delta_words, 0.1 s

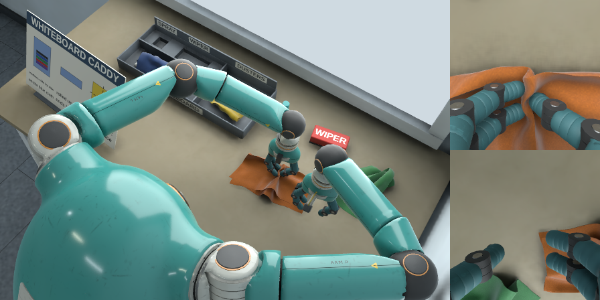R 261 1164 553, 0 100 -1, -87 0 50, 37, tips 0 -28 146, 12 27 146, -12 27 147. L 193 1245 708, -1 100 0, 87 1 -50, 3, tips 0 12 146, 12 -8 147, -12 -7 147. Base. Camera 1264, 2 85 53, 100 -3 0

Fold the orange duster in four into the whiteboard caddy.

R right 1 open 1t500500500i500500500m500500500 L down 5 tipaway 0 close 3t500472484i500520489m500521489 B500500500
